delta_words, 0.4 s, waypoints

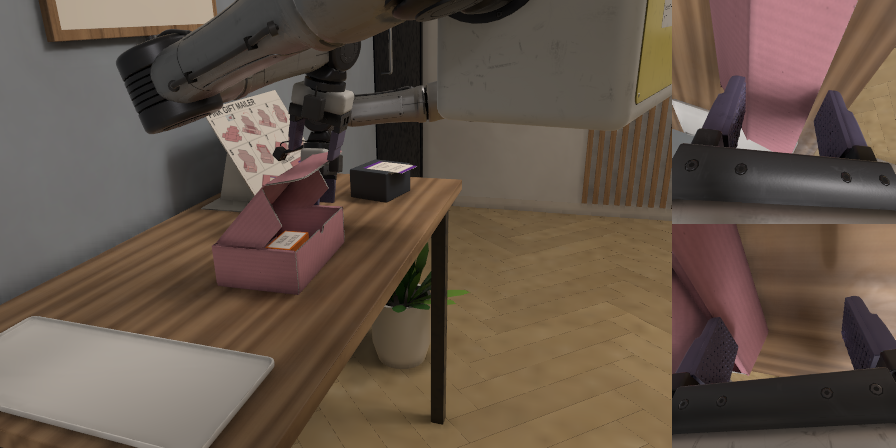R -57 352 1149, -8 97 -24, 28 25 92, 94. L -48 202 969, -22 97 8, 92 24 -33, 62. Base. Camera 1207, -2 34 94, 100 5 0

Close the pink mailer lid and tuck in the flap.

R right 3 down 9 near 3 tipaway 2 tipright 1 close 1 L left 23 up 4 away 6 tipnear 1 tipright 4 B500500500
